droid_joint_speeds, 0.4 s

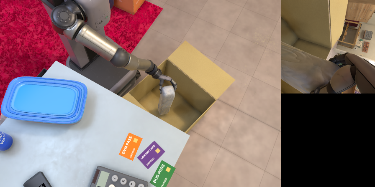R joints 66 -13 33 59 8 57 -105, 518 93 387, 63 -43 -64, 56 83 0, 67, tips 13 -4 105, 18 76 105, 4 75 105, -10 73 102. Torso joints 514. Camera 774 -442 1670, -26 29 -92, 74 67 0

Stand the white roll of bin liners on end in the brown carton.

[-0.10, -0.03, -0.03, -0.16, -0.02, -0.06, 0.01, 0.35, 0.000, 0.000, 0.000, 0.002, 0.000, 0.000, 0.000, 0.000, 0.000, 0.000, 0.000, 0.000, 0.000]
